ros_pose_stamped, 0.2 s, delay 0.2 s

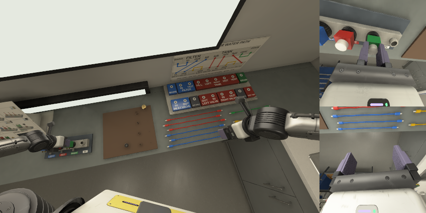R 370 -268 331, 7 5 -100, 52 -85 -1, 94. L 151 563 107, 0 0 -100, 34 -94 0, 23. Base. Head 12 69. Camera 215 12 837, 36 8 -93, 21 -98 0
right_pose: {position: {x: 0.3701, y: -0.2678, z: 0.3313}, orientation: {x: -0.962, y: -0.271, z: -0.039, w: 0.017}}
right_gripper: {position: 0.0940}
left_pose: {position: {x: 0.1509, y: 0.5630, z: 0.1072}, orientation: {x: -0.985, y: -0.173, z: -0.001, w: 0.000}}
left_gripper: {position: 0.0229}
base: {forward: 0.0000, left: 0.0000, turn_left: 0.000}
head: {pan: 0.211, tilt: 1.199}

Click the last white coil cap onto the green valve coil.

right_pose: {position: {x: 0.3699, y: -0.2687, z: 0.3314}, orientation: {x: -0.962, y: -0.271, z: -0.039, w: 0.017}}
left_pose: {position: {x: 0.1492, y: 0.5617, z: 0.0967}, orientation: {x: -0.985, y: -0.172, z: -0.001, w: 0.000}}
left_gripper: {position: 0.0000}
